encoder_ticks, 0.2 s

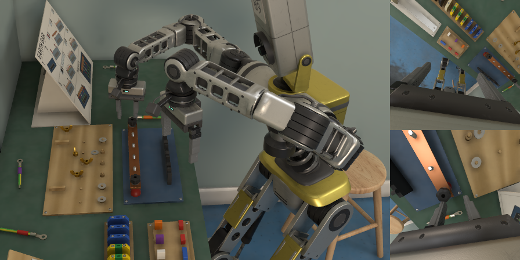R joints 103 101 -104 120 -93 90 -35, 291 -445 64, 0 -1 -100, 81 -59 1, 41. L joints 131 19 -100 85 -51 97 -114, 401 45 312, 0 0 -100, 0 -100 0, 110. Torso joints 338. Base. Camera 999 987 1152, -46 -67 -58, -84 54 4
3217,3202,869,3418,985,3076,1654,41,3542,2260,905,3020,1463,3150,746,110,338,0,0,2048

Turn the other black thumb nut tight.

3211,3180,871,3439,994,3071,1697,41,3541,2260,904,3019,1462,3150,744,110,338,0,0,2048
